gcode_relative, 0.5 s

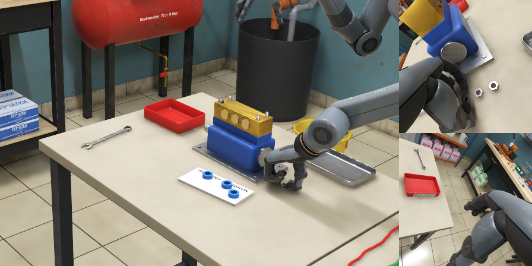R 480 -174 263, 0 0 -100, 100 0 0, 96, tips 17 -13 122, 29 106 123, 6 107 125, -18 107 121. L 431 348 -1, -1 -1 -100, -81 59 0, 9, tips 17 -28 107, 26 -64 109, 6 -43 74, -13 -40 66. Base. Camera 634 1745 787, 0 -90 -43, -100 -3 5

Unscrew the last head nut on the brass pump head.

T2 G91 G1 X11.7 Y-11.8 Z97.5 A0.1 B-0.1 C-3.8 S9.6
T2 M100 (ring) 0.2 0.2 1.4
